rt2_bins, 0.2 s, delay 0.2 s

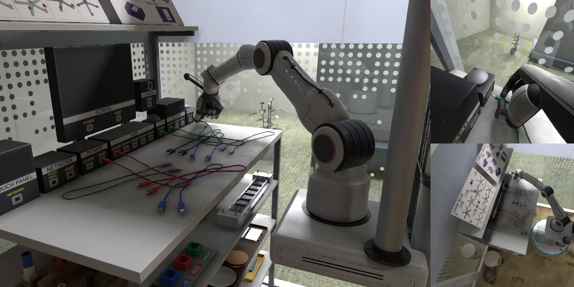R 743 -559 14, 42 4 -91, 6 -100 -2, 0, tips 25 52 155, 26 78 157, 9 64 88, -14 61 79, -31 59 72. Base. Camera 2 884 415, 39 -87 -30, -91 -41 -1

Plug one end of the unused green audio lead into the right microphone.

0 133 128 129 128 128 128 255 128 128 128 128 128 128 128 128 128 128 128 128 128 128 128 128 128 128
